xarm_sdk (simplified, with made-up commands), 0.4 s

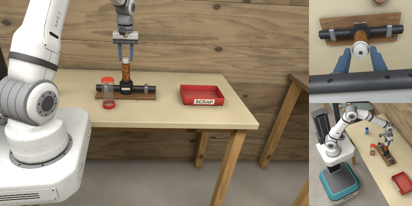R 306 488 195, 0 0 -100, -100 6 0, 39. Base. Camera 302 -510 552, 13 85 -52, 99 -12 5
arm.set_servo_cartesian([306.1, 487.8, 195.0, 179.9, 0.2, -93.4])
arm.set_gripper_position(300)
base.move(0.0, 0.0, 0.0)

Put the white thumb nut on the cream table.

arm.set_servo_cartesian([306.1, 487.3, 194.8, 179.6, -0.3, -147.3])
base.move(0.2, 0.0, 0.0)
